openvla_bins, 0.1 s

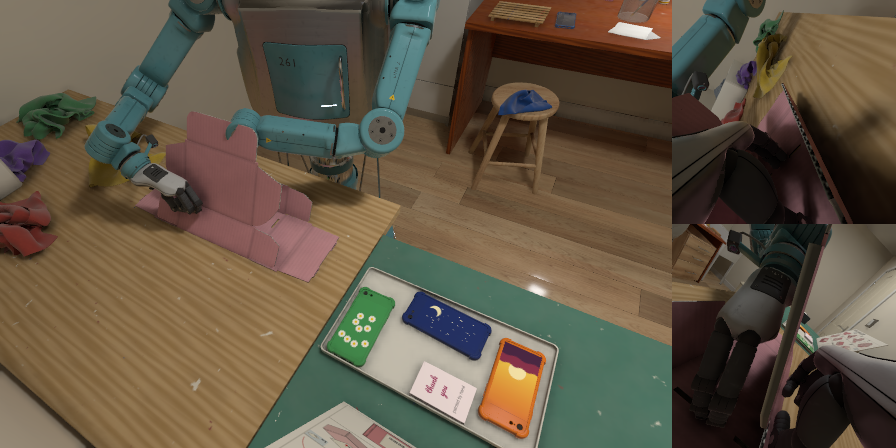R -330 -24 885, 28 72 63, 82 15 -54, 8, tips 13 29 105, 18 61 106, 6 43 73. L -291 -56 939, -3 85 53, 96 17 -21, 70, tips 13 -4 124, 19 -90 125, 4 -88 125. Base. Camera 664, -6 -66 -75

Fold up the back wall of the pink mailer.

120 136 120 128 128 128 0 128 124 129 127 132 130 128 128 129 128 128 128 128 128 128 183 128 128 128 128 128 128 128 128 128 128 128 128
